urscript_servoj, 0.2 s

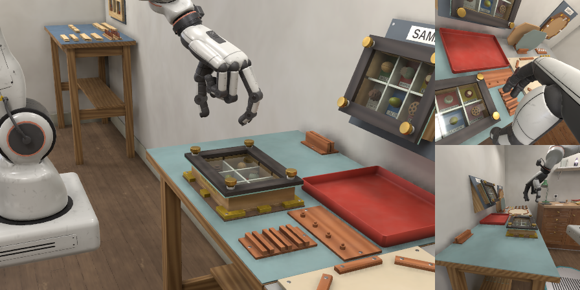R joints 0 -21 126 -52 65 48, 476 -92 227, 0 -1 -100, 64 -77 0, 80, tips 21 16 176, 34 117 178, 9 117 178, -14 57 94, -31 55 85. Torso joints 469. Base. Camera 14 -1145 555, 37 87 -33, 92 -39 1
servoj([0.0039, -0.3715, 2.1964, -0.9128, 1.1267, 0.8313])
rq_move(106)
set_thumb([0.021, 0.016, 0.176])
set_index([0.034, 0.117, 0.178])
set_middle([0.009, 0.117, 0.178])
set_ring([-0.014, 0.057, 0.094])
set_little([-0.031, 0.055, 0.085])
set_torso([0.469])
set_base([0.000, 0.000, 0.0000])

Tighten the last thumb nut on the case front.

halt
